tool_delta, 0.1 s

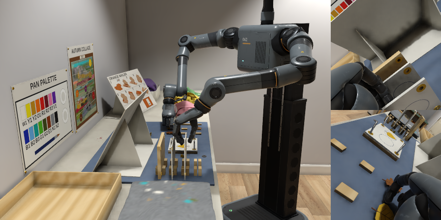R 18 542 1651, 0 100 1, -15 1 -99, 27, tips 17 16 107, 27 76 109, 6 44 75, -13 40 67. L 69 419 1140, 0 100 1, 100 0 -9, 13, tips 17 -32 123, 25 -61 125, 6 -61 125, -14 -61 121. Base. Camera 557, -1 26 97, 100 2 0

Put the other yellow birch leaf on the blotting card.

R501500500500500500500t500500500i500500500m500500500r500500500 L501500502500500500499t500500500i500500500m500500500r499499500 B500500500
